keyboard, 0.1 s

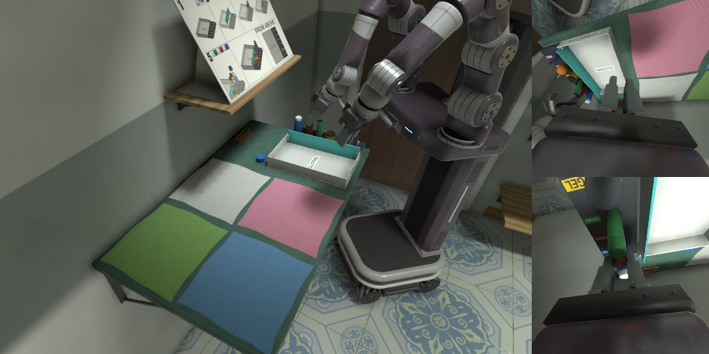R 165 603 1076, -42 88 21, -46 -1 -89, 26. L 218 488 755, -22 93 30, -80 1 -60, 15. Base. Camera 704, -1 64 77, 100 1 0

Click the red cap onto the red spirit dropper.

R> f1 x26
